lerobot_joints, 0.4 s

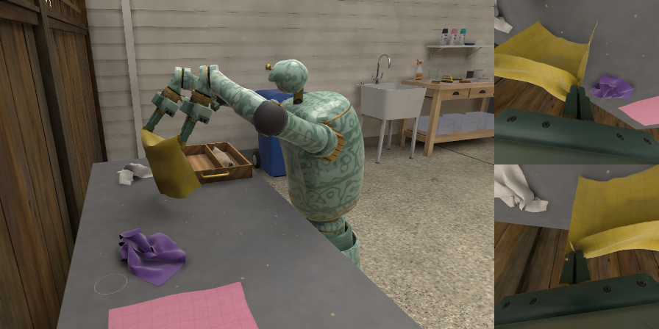R joints 126 5 -81 62 103 -100 60, 712 -3 272, 61 9 -79, -40 89 -21, 2. L joints 135 36 -87 98 130 -119 132, 596 172 269, 45 6 -89, -46 87 -17, 2. Torso joints 164. Base. Camera 603 1295 563, -18 -93 -33, -98 19 0
{"right_j1.pos": 125.8, "right_j2.pos": 5.4, "right_j3.pos": -80.6, "right_j4.pos": 62.0, "right_j5.pos": 103.3, "right_j6.pos": -100.1, "right_j7.pos": 59.9, "right_grip.pos": 2, "left_j1.pos": 135.4, "left_j2.pos": 35.6, "left_j3.pos": -87.3, "left_j4.pos": 98.0, "left_j5.pos": 129.5, "left_j6.pos": -118.7, "left_j7.pos": 131.8, "left_grip.pos": 2, "t1.pos": 164.1, "forward.pos": 0.0, "left.pos": 0.0, "turn_left.pos": 0.0}

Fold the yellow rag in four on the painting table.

{"right_j1.pos": 131.8, "right_j2.pos": 4.7, "right_j3.pos": -78.9, "right_j4.pos": 62.8, "right_j5.pos": 109.1, "right_j6.pos": -106.3, "right_j7.pos": 63.8, "right_grip.pos": 3, "left_j1.pos": 143.7, "left_j2.pos": 38.1, "left_j3.pos": -87.0, "left_j4.pos": 102.0, "left_j5.pos": 134.7, "left_j6.pos": -122.1, "left_j7.pos": 132.9, "left_grip.pos": 3, "t1.pos": 164.1, "forward.pos": 0.0, "left.pos": -0.2, "turn_left.pos": 0.0}
